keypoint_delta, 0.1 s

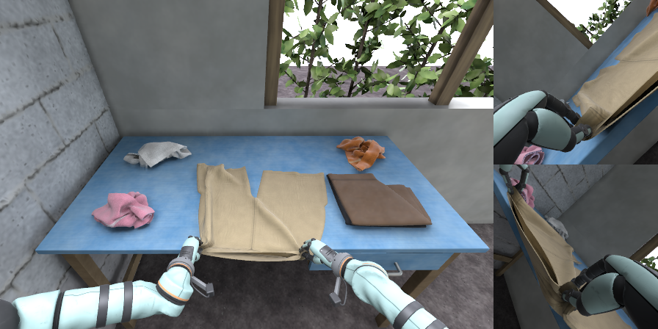R 177 651 397, -28 87 41, -49 -50 71, 0, tips 19 40 102, 18 51 107, 4 36 101. L -148 640 404, 1 87 50, 0 50 -87, 0, tips 22 -39 102, 18 -51 106, 4 -39 100. Base. Head 0 35. Camera 1480, 0 62 79, 100 0 0

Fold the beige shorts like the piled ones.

R505508494501499500501499500t499525485i497472486m500498498 L498500500499501500499501500t498468476i497532482m500503498 B500500500
